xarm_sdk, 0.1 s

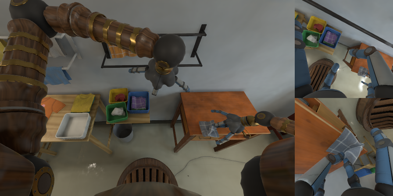R 429 -504 48, 20 46 -86, -1 88 47, 0, tips 0 -10 182, 116 0 177, 0 8 183, -115 0 177. L 510 -60 440, 48 0 -88, 83 -33 45, 54, tips 0 37 179, 146 0 158, 0 -37 179, -146 0 158. Base. Head 0 54. Camera 107 -4 862, 58 0 -82, 0 -100 0
right.set_servo_cartesian([429.0, -503.9, 48.5, 151.5, 10.3, 174.9])
right.set_gripper_position(0)
right.move_thumb(0.0, -10.2, 182.0)
right.move_index(115.7, 0.0, 177.2)
right.move_middle(0.0, 8.3, 183.0)
right.move_ring(-115.3, 0.0, 177.0)
left.set_servo_cartesian([509.8, -59.9, 440.5, 153.0, -9.0, 73.1])
left.set_gripper_position(236)
left.move_thumb(0.0, 37.1, 178.9)
left.move_index(145.6, 0.0, 157.8)
left.move_middle(-0.3, -36.8, 178.6)
left.move_ring(-145.7, 0.0, 157.6)
base.move(0.0, 0.0, 0.0)
head.move(-0.1, 54.5)

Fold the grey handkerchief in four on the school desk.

right.set_servo_cartesian([429.1, -509.4, 37.5, 145.6, 10.2, 173.9])
right.move_thumb(0.0, 4.5, 173.8)
right.move_index(116.1, 0.0, 176.7)
right.move_middle(-0.1, -11.3, 172.8)
right.move_ring(-115.8, 0.0, 176.9)
left.set_servo_cartesian([510.2, -59.6, 439.8, 153.0, -8.9, 73.1])
left.set_gripper_position(237)
left.move_thumb(0.0, 37.2, 178.9)
left.move_index(145.2, 0.0, 158.0)
left.move_middle(-0.2, -36.2, 178.9)
left.move_ring(-145.8, 0.0, 157.5)
